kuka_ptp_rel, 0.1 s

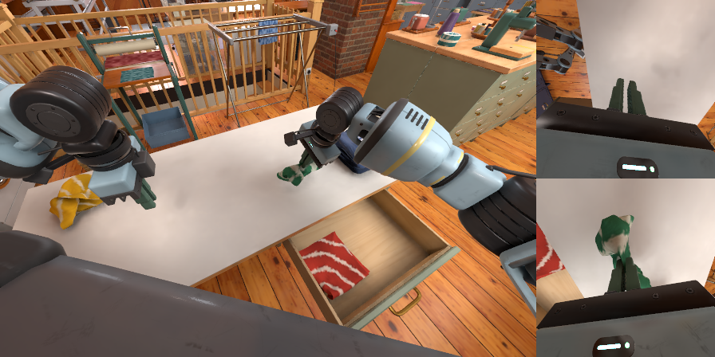R joints 102 14 -74 80 69 -83 111, 594 -8 919, 22 20 -95, 71 63 30, 4. L joints 110 72 -73 137 98 -101 5, 343 303 990, -1 2 -100, 86 50 0, 9. Torso joints 414. Base. Head 12 50. Camera 185 16 1316, 63 13 -77, 21 -98 0

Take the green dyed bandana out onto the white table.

R: PTP_REL {A1 -1.70, A2 2.22, A3 -0.11, A4 3.35, A5 -1.36, A6 1.28, A7 1.40}
R: GRIP(0.0)
L: PTP_REL {A1 0.03, A2 -0.08, A3 0.01, A4 0.02, A5 0.02, A6 -0.04, A7 0.11}
L: GRIP(9.3)
